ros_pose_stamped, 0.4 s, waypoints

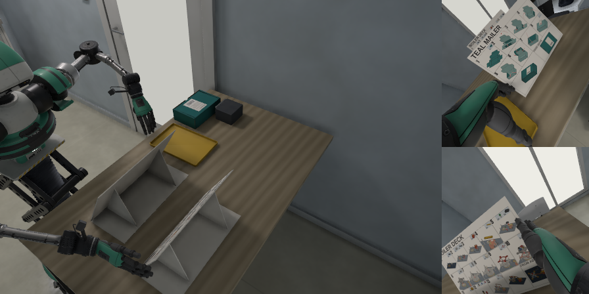R 757 -175 987, 43 85 -30, 87 -48 -14, 29, tips 56 104 74, 26 143 97, 4 153 102, -18 145 97, -40 121 88. L 386 343 979, -1 0 -100, -82 57 1, 96, tips 15 12 123, 21 -106 124, 3 -106 125, -13 -107 122, -28 -104 102. Base. Camera 1240 -541 1931, -32 65 -69, 90 43 -1
right_pose: {position: {x: 0.7571, y: -0.1750, z: 0.9871}, orientation: {x: -0.715, y: -0.374, z: -0.479, w: 0.345}}
right_gripper: {position: 0.0289}
right_thumb: {thumb_x: 0.0559, thumb_y: 0.1041, thumb_z: 0.0739}
right_index: {index_x: 0.0262, index_y: 0.1427, index_z: 0.0968}
right_middle: {middle_x: 0.0043, middle_y: 0.1534, middle_z: 0.1021}
right_ring: {ring_x: -0.0178, ring_y: 0.1446, ring_z: 0.0974}
right_little: {little_x: -0.0396, little_y: 0.1205, little_z: 0.0883}
left_pose: {position: {x: 0.3864, y: 0.3430, z: 0.9788}, orientation: {x: 0.461, y: -0.887, z: -0.001, w: 0.005}}
left_gripper: {position: 0.0960}
left_thumb: {thumb_x: 0.0150, thumb_y: 0.0121, thumb_z: 0.1230}
left_index: {index_x: 0.0210, index_y: -0.1061, index_z: 0.1241}
left_middle: {middle_x: 0.0035, middle_y: -0.1059, middle_z: 0.1253}
left_ring: {ring_x: -0.0130, ring_y: -0.1072, ring_z: 0.1219}
left_little: {little_x: -0.0280, little_y: -0.1044, little_z: 0.1022}
base: {forward: 0.0000, left: 0.0000, turn_left: 0.000}

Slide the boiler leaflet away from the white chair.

right_pose: {position: {x: 0.7614, y: -0.1320, z: 0.9883}, orientation: {x: -0.715, y: -0.375, z: -0.478, w: 0.346}}
right_gripper: {position: 0.0286}
right_thumb: {thumb_x: 0.0559, thumb_y: 0.1044, thumb_z: 0.0740}
right_index: {index_x: 0.0272, index_y: 0.1427, index_z: 0.0968}
right_little: {little_x: -0.0401, little_y: 0.1229, little_z: 0.0851}
left_pose: {position: {x: 0.3864, y: 0.3432, z: 0.9790}, orientation: {x: 0.462, y: -0.887, z: 0.000, w: 0.005}}
left_thumb: {thumb_x: 0.0150, thumb_y: 0.0122, thumb_z: 0.1232}
left_index: {index_x: 0.0209, index_y: -0.1063, index_z: 0.1240}
left_middle: {middle_x: 0.0035, middle_y: -0.1061, middle_z: 0.1252}
left_ring: {ring_x: -0.0129, ring_y: -0.1072, ring_z: 0.1220}
left_little: {little_x: -0.0285, little_y: -0.1046, little_z: 0.1018}
base: {forward: 0.0000, left: -0.0001, turn_left: 0.000}
